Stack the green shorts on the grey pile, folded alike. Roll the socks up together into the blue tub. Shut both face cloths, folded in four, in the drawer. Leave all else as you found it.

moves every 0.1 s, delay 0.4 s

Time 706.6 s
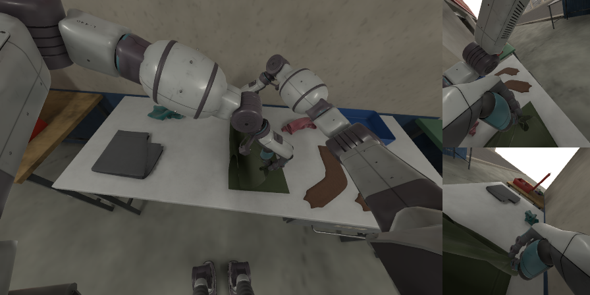C555 R535642415501600501400500506000t525555650i539571655m507566653e604599315 L545627314500600500401500513000t515446651i530438652m509429658e417524328 E494554

R506506500 L511511499
R506506500 L510511498
R506507499 L509511499e506519502
R505507499500499500500 L508511499500501500500e503524502
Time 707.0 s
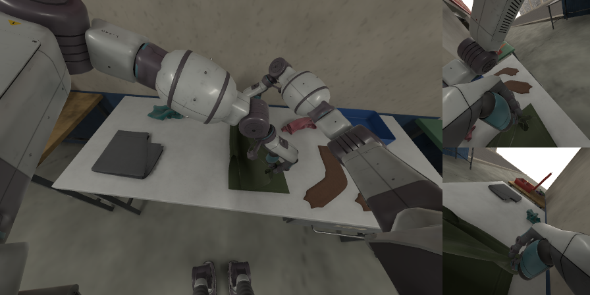C555 R539645414500600500400500505000t525555650i539571655m507566653e605600314 L551632313501600499401501514000t515446651i530438652m509429658e423528330 E494554

R504506500 L507509499e502521502
Le502511501
L501501500
hold
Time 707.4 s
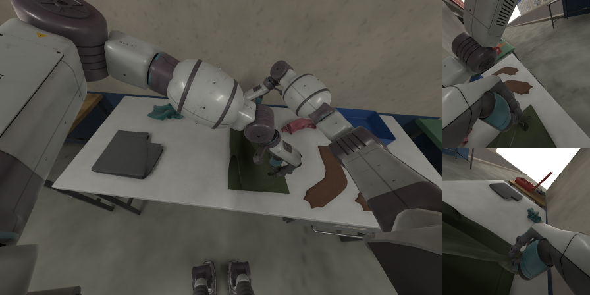C555 R541648414500600500400500505000t525555650i539571655m507566653e606601313 L555636313501600499401501514000t515446651i530438652m509429658e428533331 E494554

hold
hold
hold
hold
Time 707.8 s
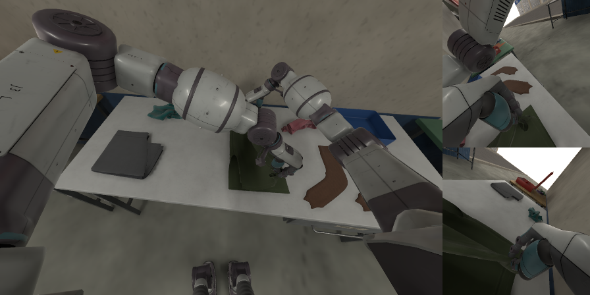C555 R543649414500600501400500505000t525555650i539571655m507566653e606601313 L558639313501600499401501515000t515446651i530438652m509429658e428539332 E494554

hold
R497497500 L496496500
R494495500 L491492500
R492494500 L488490501500499500500
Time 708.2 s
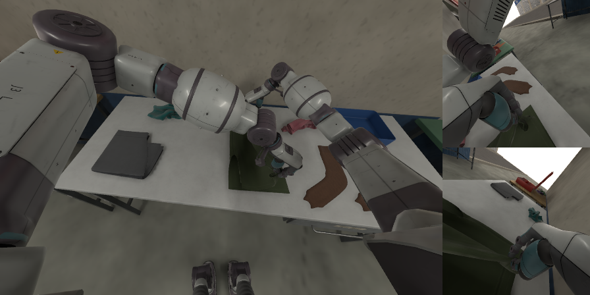C555 R543650414500600500400500505000t525555650i539571655m507566653e606601313 L558640313501600499401501515000t515446651i530438652m509429658e428539332 E494554

R492495500 L487491501
R491494501500501500500 L486490501
R490493501 L484489501
R489492501 L482487501500499501500
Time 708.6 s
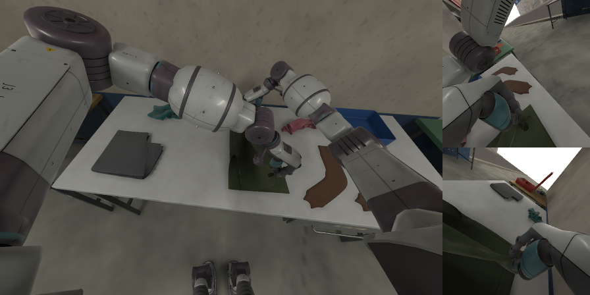C555 R541648414500600500400500505000t525555650i539571655m507566653e606601313 L555637313501600500401501515000t515446651i530438652m509429658e426538331 E494554

R487491501 L480486501e481485494
R486490501500501501500 L477485502e478484492
R485490501 L475485501500499500500
R483490501 L474483501
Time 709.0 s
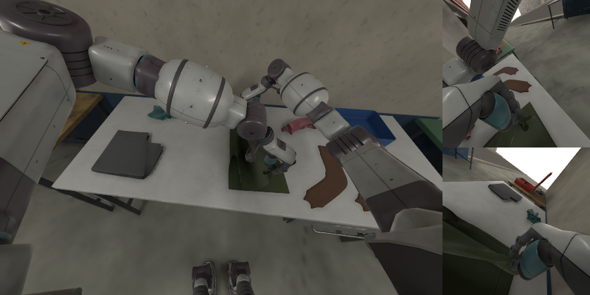C555 R537646414501600500400500506000t525555650i539571655m507566653e604600314 L549633313501600500401501514000t515446651i530438652m509429658e419535330 E494554

R482491501 L473483502
R482491501e493495506 L472483502500499501500e471487486
R482491501500501500500e493495506 L471483502e471486485
R482490501e492496506 L471483501e470488483
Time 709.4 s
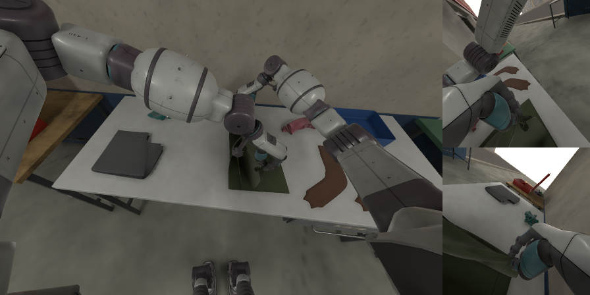C555 R532642415500600500400500507000t525555650i539571655m507566653e602600316 L540627314500600500401500512000t515446651i530438652m509429658e409529326 E494554

R482493501 L472485501499499500500e470493483
R482493501 L473485502
R483493501500501500500 L473486502
R484494501 L475487501
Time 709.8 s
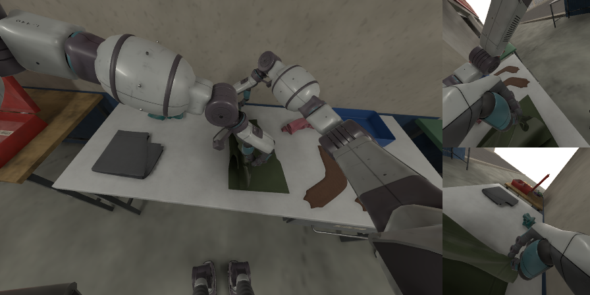C555 R523638416500600500400500507000t525555650i539571655m507566653e599598319 L526619315500600501401500511000t515446651i530438652m509429658e396524321 E494554

R485495501 L478488501
R487496501 L480490502500499501500e483495486
R489496501 L482492501e485494487
R490497501 L484492501e484496487
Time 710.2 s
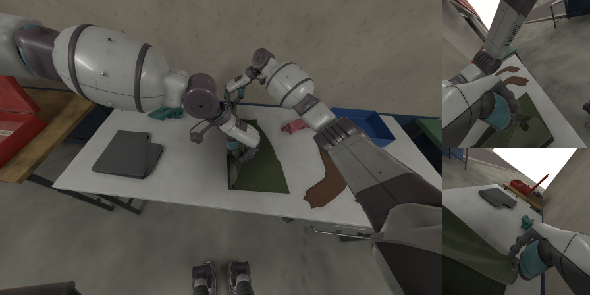C555 R516635416500600500400500508000t525555650i539571655m507566653e595597321 L515613316500600500401500510000t515446651i530438652m509429658e383522313 E494554

R490497501500501500500 L485493501
R491498500 L486494501
R492498500 L488495500
L494496500
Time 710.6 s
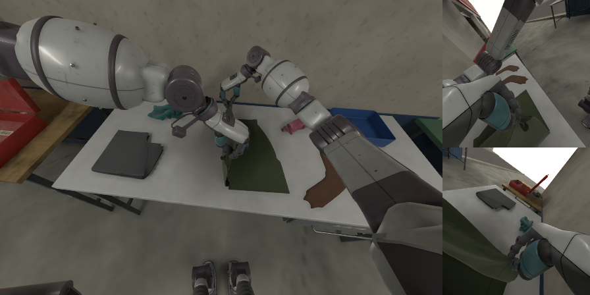C555 R510633416500600500400500508000t525555650i539571655m507566653e591597323 L506609316500600501400500509000t515446651i530438652m509429658e374520306 E494554

hold
L501500500
hold
hold
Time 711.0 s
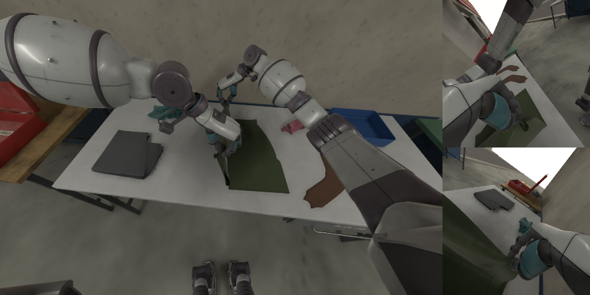C555 R507632416500600500400500509000t525555650i539571655m507566653e589597324 L500606317500600500400500509000t515446651i530438652m509429658e368521301 E494554

R499499500
hold
hold
hold
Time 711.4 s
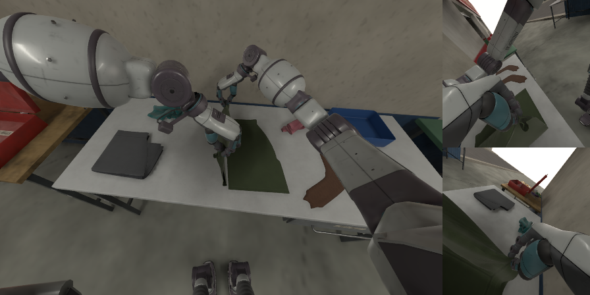C555 R507632416500600500400500509000t525555650i539571655m507566653e589597324 L500606317500600500400500509000t515446651i530438652m509429658e368521301 E494554

hold
hold
hold
R502502500 L503503500
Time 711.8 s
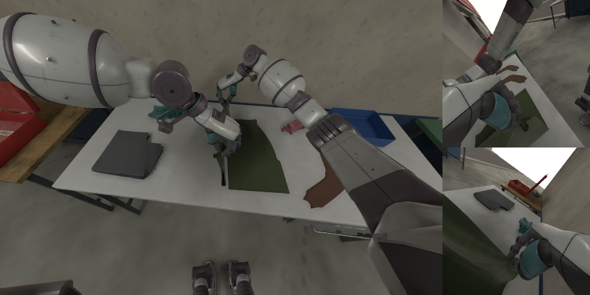C555 R507632417500600500400500509000t525555650i539571655m507566653e589597324 L500606317500600500400500509000t515446651i530438652m509429658e368521301 E494554

R504504500500499500500 L506506500
R505506500 L508508500500501500500
R505505500500499500500 L509508500
R505505500500499500500 L509509500e509502508
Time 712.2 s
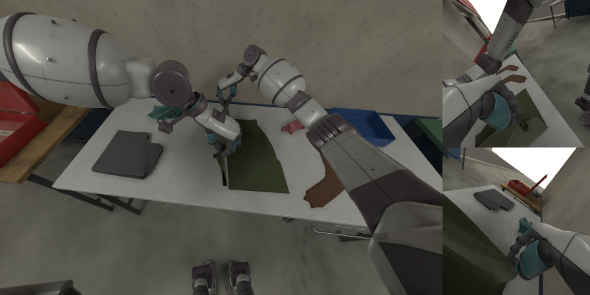C555 R507632417500600500400500509000t525555650i539571655m507566653e589597324 L501606317500600500400500509000t515446651i530438652m509429658e368521301 E494554

R505505500500499500500 L509509499500501500500e511501509
R506506500500499500500 L509509499e510503509
R507508499499498500500 L510510499500501499500e511505509
R507506500 L512510500500501499500
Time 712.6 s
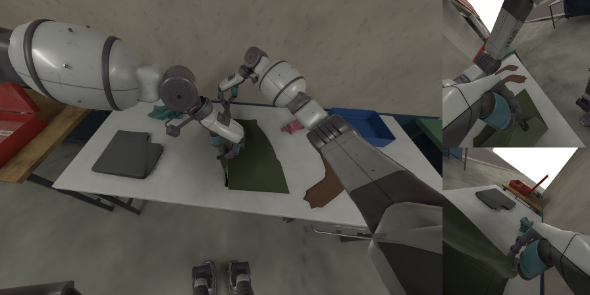C555 R509634416500600500400500508000t525555650i539571655m507566653e589597323 L504610317500600500401500510000t515446651i530438652m509429658e371522304 E494554

R507506500 L513511500500501500500
R507508499 L513513499
R508508499 L514514499
R509507500 L516515499
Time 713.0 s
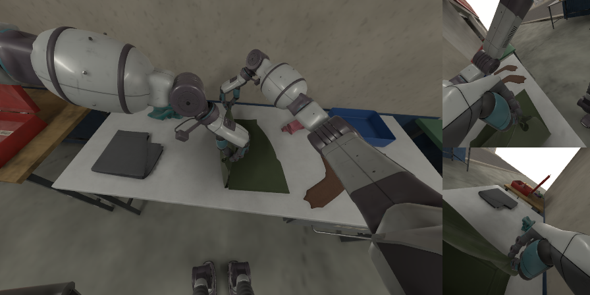C555 R511637416500600499400500505000t525555650i539571655m507566653e590598322 L508614316500600500401500511000t515446651i530438652m509429658e375523308 E494554

R509508499 L516515499e518505512
R509509499 L517516498e519505512
R510509499 L518516499e520507512
R511510499 L519518498e522509513
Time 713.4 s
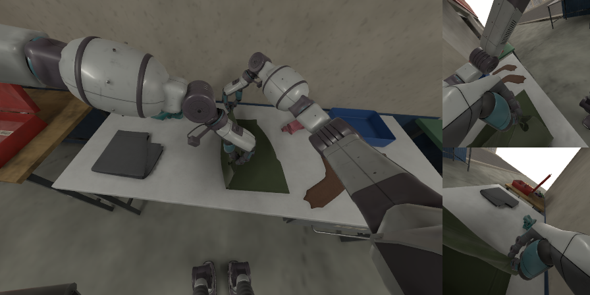C555 R515640416500600499400500505000t525555650i539571655m507566653e591599321 L514620316500600500401500512000t515446651i530438652m509429658e382525313 E494554

R512511499 L519518499e521510512
R512510500 L520518499e521512512
R512509500 L521517499e522512511
R512511498 L521519498e523514511
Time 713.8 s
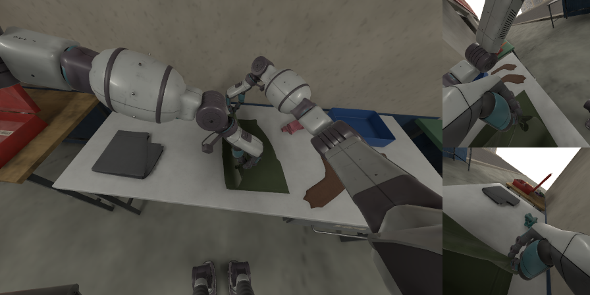C555 R519644416500600499400500505000t525555650i539571655m507566653e593600320 L522627316500600500401500512000t515446651i530438652m509429658e390528318 E494554

R513509499 L521517499e522513510
R513510499 L521518499e522515509
R513510499 L521518499e522516508
R513508500 L521517499e521515507
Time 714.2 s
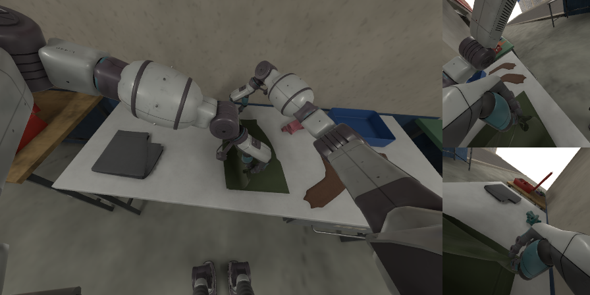C555 R524649415500600499400500505000t525555650i539571655m507566653e596602318 L531635315500600500401500512000t515446651i530438652m509429658e400533324 E494554

R513511498 L520518498e520517506
R512510499 L519517498e519516506
R511509499 L519516499e519515505
R511509499 L518516499
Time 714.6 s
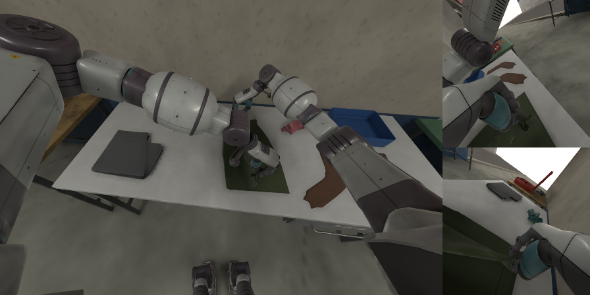C555 R529653415500600499400500505000t525555650i539571655m507566653e598603316 L540643315500600500401500512000t515446651i530438652m509429658e410539328 E494554

R511507500 L517514499
R510507500 L516514498
R510507499 L515514499
R509506500 L514512500
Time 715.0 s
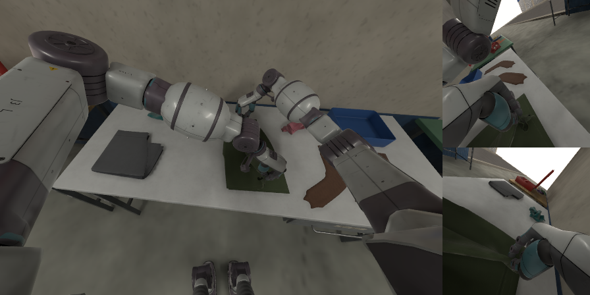C555 R534657414500600499400500505000t525555650i539571655m507566653e600604314 L548650314500600500401500512000t515446651i530438652m509429658e419546330 E494554

R509507500 L513512499
R508506499 L512511500
R508505499 L512510499
R507504499 L511509500e512506501
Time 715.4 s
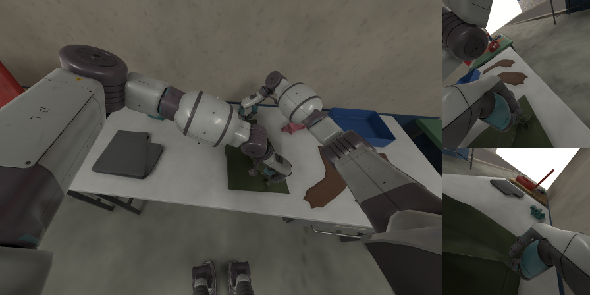C555 R539660414500600499400500505000t525555650i539571655m507566653e602605313 L555656313500600500401500512000t515446651i530438652m509429658e426552331 E494554

R507504500 L510509499
R507504500 L509509499
R506504500 L508508500
R506503499 L508507500
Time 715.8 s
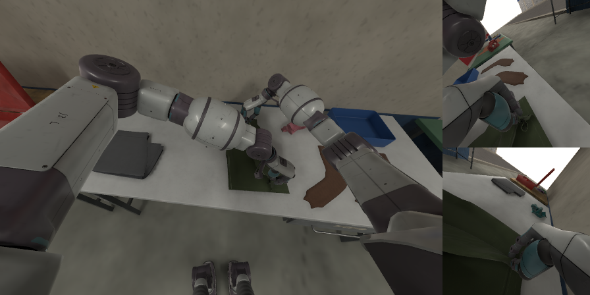C555 R542663414500600499400500505000t525555650i539571655m507566653e603605312 L560660313500600500401500512000t515446651i530438652m509429658e432557331 E494554

R505503499 L508507499
R504501500
hold
R500500500
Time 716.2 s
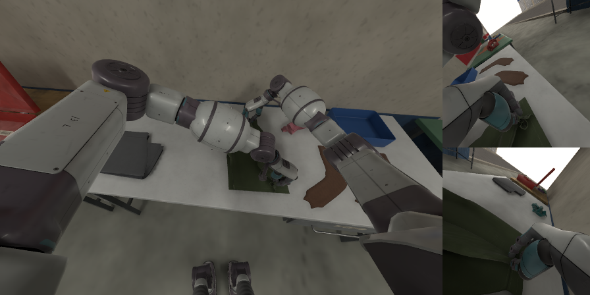C555 R545664414499600499400500505000t525555650i539571655m507566653e604606311 L564664313500600500401500512000t515446651i530438652m509429658e436560331 E494554

L500500500
hold
hold
Ri490477490
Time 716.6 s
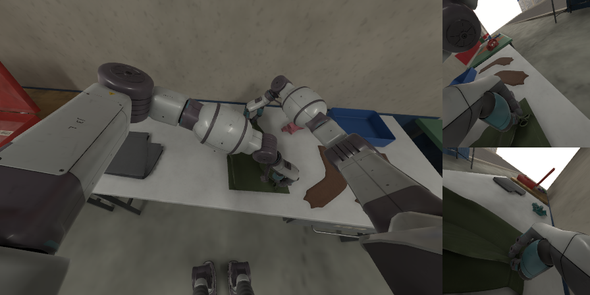C555 R546665414499600499400500505000t525555650i539571655m507566653e604606311 L566666313500600500401500512000t515446651i530438652m509429658e438562331 E494554

Rt499518492i490482492m500496497 Lt509477490i499510495m497515491
Rt498497500i492495497m499508500 Lt507500499i499494500m497499496
Rt497478503i494510499m499517501 Lt507520502i500480502m498485499
Rt498474503i497513499m500518501 Lt508525503i500477502m500485498
Rt499475502i498515500m500514501 Lt506524502i500480501m500487498
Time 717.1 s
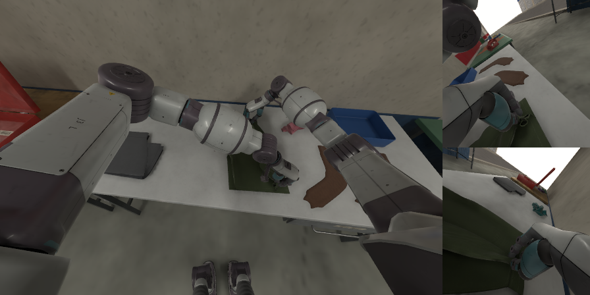C555 R546665413500600499400500505000t525555650i537571655m507566653e604606311 L566666313500600500401500512000t515446651i530438652m509429658e438562331 E494554

Rt500490501i499507500m500505501 Lt501510501i500493501m500496499
Rt500499500i500501500 Lt500502500
Li500502500m500501500
Rt500502500 Lt499499500
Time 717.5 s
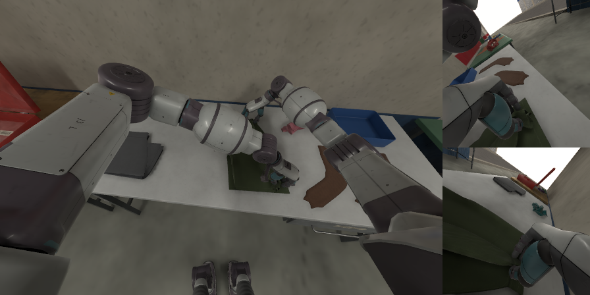C555 R546665414500600499400500505028t521535653i530583654m506583654e604606311 L566666313500600500401500512028t521465653i530417654m506415655e438562331 E494554

hold
hold
hold
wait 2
Rm501500500
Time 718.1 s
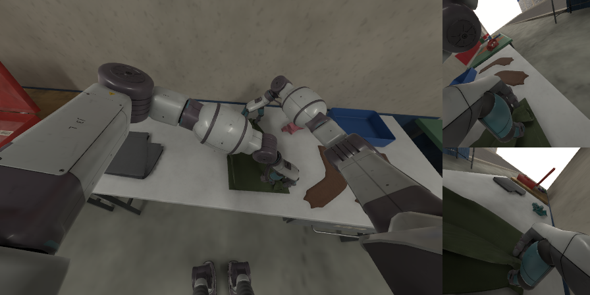C555 R546665414500600499400500505035t521530653i530586654m506586654e604606311 L566666313500600500401500512036t521470653i530414654m506414654e438562331 E494554

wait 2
R507501500 L507501500
R514501499 L513502499
R518502499m499501500e510496497 L517502498
R518501499m499500500e509495497 L518501498
R518500499 L518500499
R518500500 L518499499e513511498
R520501499 L520500500e510522496
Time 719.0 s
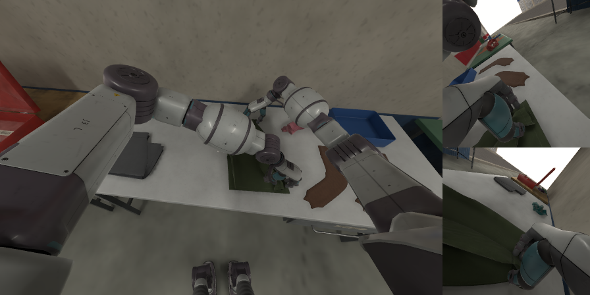C555 R550665413500600499400500505035t521530653i530586654m506586654e606606310 L570666312500600500401500512035t521470653i530414654m506414654e441563331 E494554

R522500499 L522499499e510528494
R521498499 L521497500e508527493
R517496499 L517496499e506525493
R512487499 L512489499e502520494
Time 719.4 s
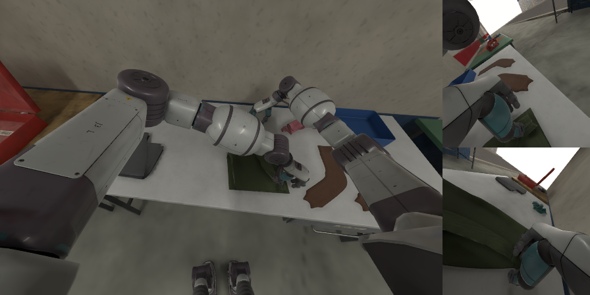C555 R558666413500600499400500505035t521530653i530586654m506586654e609604309 L577667312500600500401500512036t521470653i530414654m506414654e447565331 E494554

R508477499 L509480500e499515495
R506474498500501500500 L505475501e496512495
R506478497500502500500 L501477501500498500500e493514495
R506481497500503500500 L497478502500496500500e490514495
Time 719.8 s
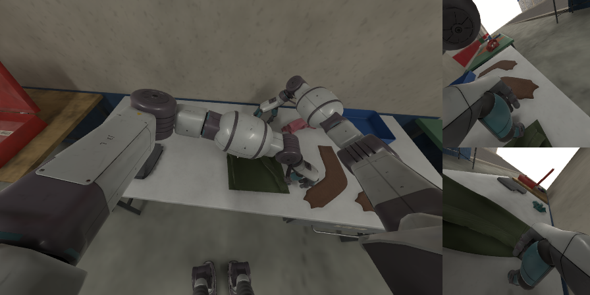C555 R566664412499600499400499505035t521530653i530586654m506586654e612603307 L585665311500600500401500512036t521470653i530414654m506414654e451577328 E494554

R505483497500503500500 L493480503500495500500e488506498
R506484496500504500500 L488479503500495500500
R506485495500505500500 L483479503500495500500
R507486493500505500500 L478479503500495500500
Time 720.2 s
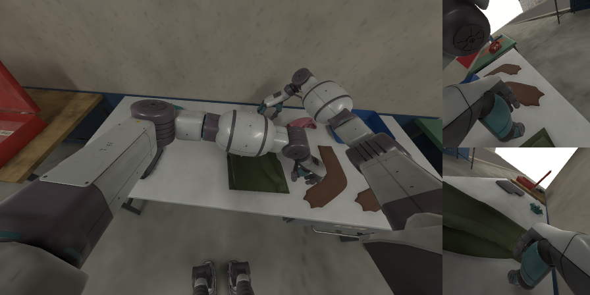C555 R569655412500600500400500507035t521530653i530586654m506586654e617600306 L587656312500600500401500511035t521470653i530414654m506414654e450583326 E494554

R506486492500504500500 L473478503500494500500
R506487492500505500500 L468478504500494500500
R506487492500505500500 L463479505500494500500
R506487490500505501500 L459480505500494501500e459486498
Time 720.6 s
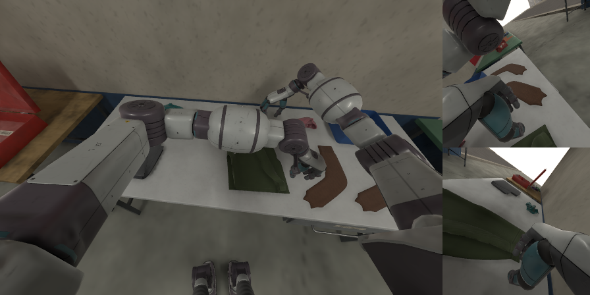C555 R572647410500600500401500514035t521530653i530586654m506586654e622598303 L581646313500600500400500502035t521470653i530414654m506414654e443583326 E494554

R507488489500505501500 L456480505500494501500e456484496
R507489489500505500500 L453481505499494500500e453485492
R507489489500506500500 L451484505499494500500
R506490488500506500500 L450486506500493501500
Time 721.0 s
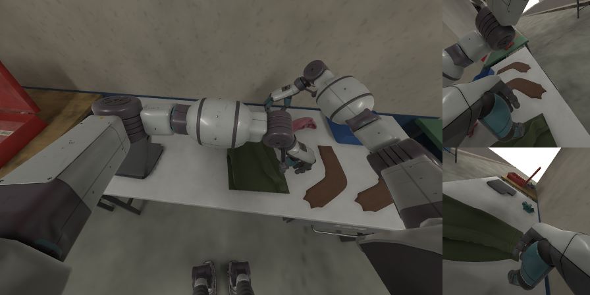C555 R574642407500600500402500520035t521530653i530586654m506586654e628597298 L569638315501600500400501494035t521470653i530414654m506414654e428579326 E494554

R506491487500505500500 L450487507500493501500
R507491487500505500500 L452490507499494501500e453487481
R507493487499506500500 L453493506499494501500e455488479
R507493488499506500500 L456495507500493501500e459491478
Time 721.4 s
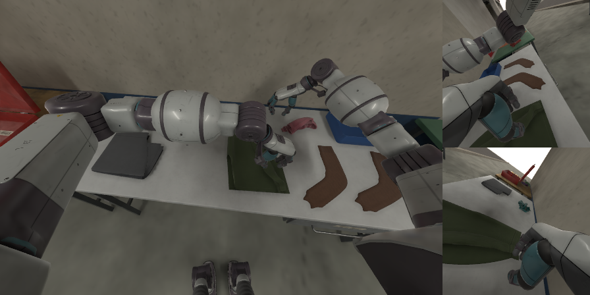C555 R577637401500600501404500529035t521530653i530586654m506586654e635595292 L546629318501600500401501484035t521470653i530414654m506414654e408573323 E494554

R507494488500506501500 L459497507500493501500e463493477
R507493488500506501500 L462499508499493501500e466494477
R507493487500507500500 L464500508499493500500e468495476
R507495487500507500500 L465501509500493500500e470496476
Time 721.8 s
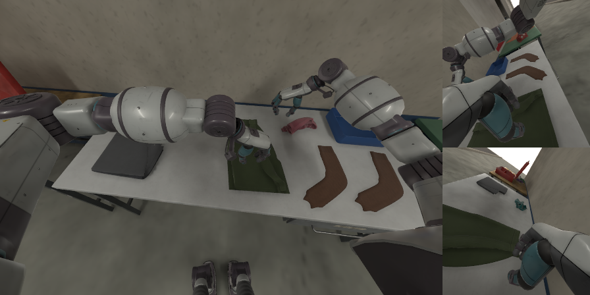C555 R580633395501600500407500537035t521530653i530586654m506586654e641593286 L526625321501600500403501474035t521470653i530414654m506414654e387569314 E494554

R507494487500507500500 L465500509500493501500e472495477
R506494488500507500500 L466500509500493501500e475494477
R507496487499507500500 L468500510500493500500
R506495488500506500500 L469500511500494500500
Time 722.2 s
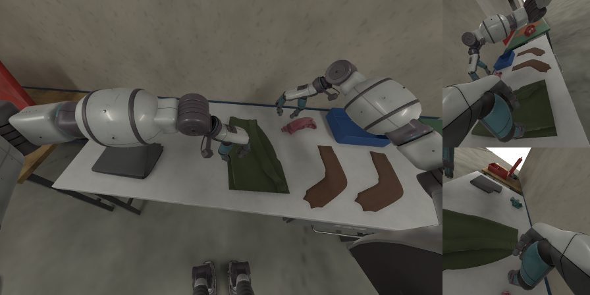C555 R583630390500600501411500546035t521530653i530586654m506586654e647591279 L509625324501600500407501464035t521470653i530414654m506414654e372567304 E494554

R506496488500506500500 L470501510500494501500
R506496488500506500500 L471501510500494501500
R505497488500506501500 L473500510500494500500
R505497489500505501500e511485487 L474500509500495500500
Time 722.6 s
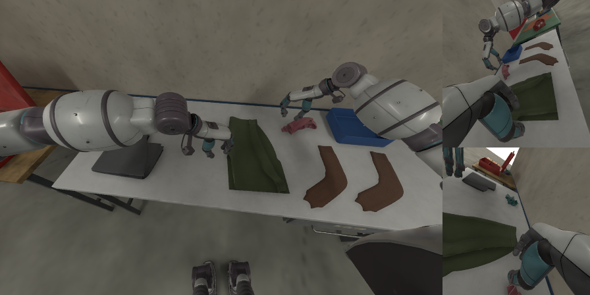C555 R586628384501600500417500555035t521530653i530586654m506586654e652587272 L495624329501600500411501454035t521470653i530414654m506414654e360565293 E494554

R505498489500505500500 L476500509500495500500
R505497490500505500500 L477500509500495501500e489492486
R504498490499504500500 L478500509500495501500
R503499491500504500500 L479500508500496500500
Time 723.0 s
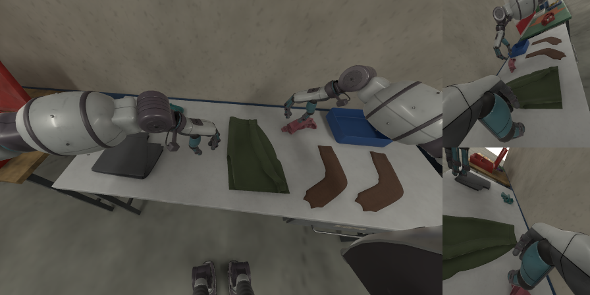C555 R587626380500600501421500561035t521530653i530586654m506586654e657582265 L484624332500600500415500448035t521470653i530414654m506414654e352563284 E494554

R504499491500504500500 L480500508500496500500
R503498491500503500500 L482500507500496500500
R504498492500503500500 L483500507500497500500
R503500492500503500500 L483500507500497500500
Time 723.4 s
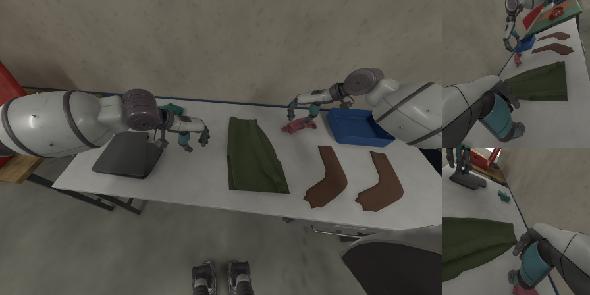C555 R589625375500600500426500567035t521530653i530586654m506586654e661576260 L473624337500600500419500441035t521470653i530414654m506414654e347561277 E494554

R503499492500504500500 L483500507500497500500
R503499492500503500500 L484500507500497501500
R503500493500503500500 L485500506500497501500
R502500496 L491500504500498500500
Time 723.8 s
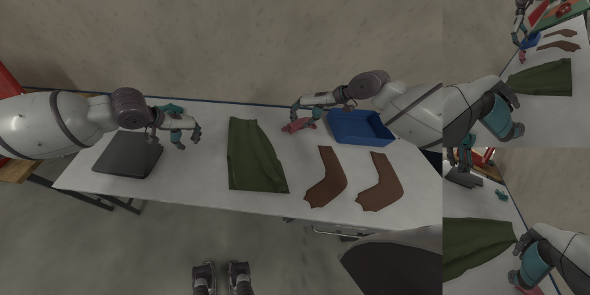C555 R591625371500600501430500571035t521530653i530586654m506586654e664571256 L465624340500600500422500437035t521470653i530414654m506414654e343560271 E494554

hold
hold
hold
L500500500
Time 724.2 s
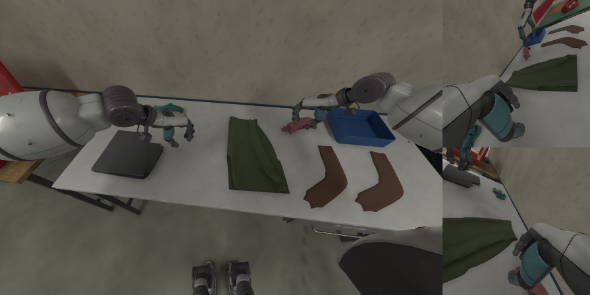C555 R592624368501600501433500574035t521530653i530586654m506586654e666566252 L458624343500600500425500434035t521470653i530414654m506414654e341559267 E494554

R498500500t500498500i500502500m500503500
R492501499500501500500t500494500i500506500m500506500
R484502497499503500500t500491500i500509500m500509500
R479502497499504500500t500489500i500511500m500510500
